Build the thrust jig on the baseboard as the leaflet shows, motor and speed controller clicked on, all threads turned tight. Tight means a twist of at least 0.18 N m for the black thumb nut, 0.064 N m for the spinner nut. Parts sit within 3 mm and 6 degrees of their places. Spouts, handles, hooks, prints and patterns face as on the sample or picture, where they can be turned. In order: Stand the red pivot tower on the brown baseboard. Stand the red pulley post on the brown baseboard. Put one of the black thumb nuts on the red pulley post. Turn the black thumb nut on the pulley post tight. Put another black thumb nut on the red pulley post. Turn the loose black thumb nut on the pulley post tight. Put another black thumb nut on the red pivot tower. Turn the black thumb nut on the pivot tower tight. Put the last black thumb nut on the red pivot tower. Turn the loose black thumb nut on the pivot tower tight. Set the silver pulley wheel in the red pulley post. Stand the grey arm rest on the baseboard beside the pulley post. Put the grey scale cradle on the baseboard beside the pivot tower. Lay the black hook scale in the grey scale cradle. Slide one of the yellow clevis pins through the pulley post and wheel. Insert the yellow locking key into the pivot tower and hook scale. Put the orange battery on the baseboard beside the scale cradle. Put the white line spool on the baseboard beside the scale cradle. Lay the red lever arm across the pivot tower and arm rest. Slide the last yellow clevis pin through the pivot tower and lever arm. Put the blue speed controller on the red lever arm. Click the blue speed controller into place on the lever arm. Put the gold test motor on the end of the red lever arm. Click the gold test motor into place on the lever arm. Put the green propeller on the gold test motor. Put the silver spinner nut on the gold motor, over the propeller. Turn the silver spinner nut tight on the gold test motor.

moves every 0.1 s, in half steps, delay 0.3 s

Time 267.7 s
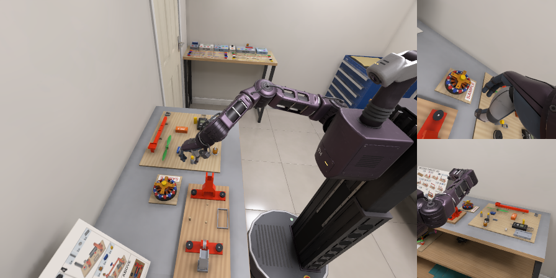C542 R488644380501600502406501535034t512516604i520562605m505562605r492534556l482533550e556590418

hold
hold
hold
hold
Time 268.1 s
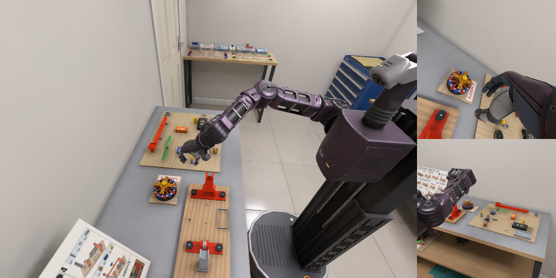C542 R488644378501600502406501534034t512516604i520562605m505562605r492534556l482533550e556590418

hold
hold
R507502527t500491500i500509500m500509500
R513504559500498500500t500481500i500520500m500520500
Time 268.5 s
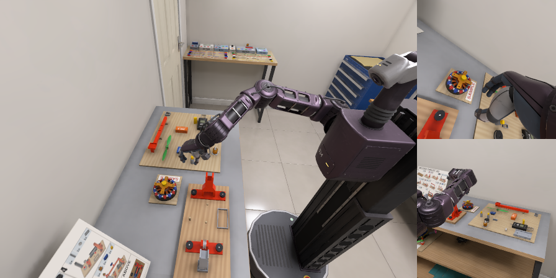C542 R488645378502600502406501534034t512516604i520562605m505562605r492534556l482533550e556590418

R519510592500494500500t500482500
R523518608500492500500e524496605
R525524615498492500500e531500608
R526526611498492500500e538504602
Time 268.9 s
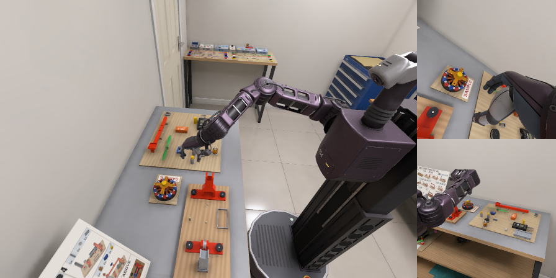C542 R489645385501600502406501534060t512504605i520576606m505576606r492534556l482533550e557589424

R528528611500492500500e543512598
R530528610500490500500e548512593
R530530612500492500500
R532530612500492500500
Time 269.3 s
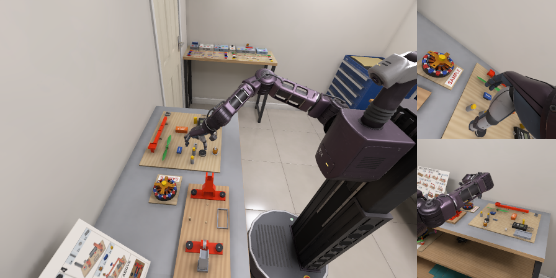C542 R493650408501600502404500528073t512496604i520582605m505582605r492534556l482533550e563589444

R534532609500492500500
R534532609500492502500
R534532609498492500500e563518562
R536530609500492500500
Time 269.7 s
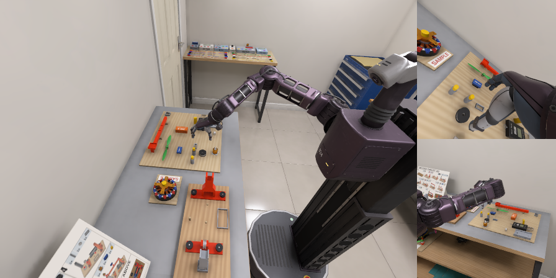C542 R499656430501600501403500523073t512496604i520582605m505582605r492534556l482533550e573592462

R536530611500494500500
R536530609500494500500
R536530611500494500500
R535530607500494500500
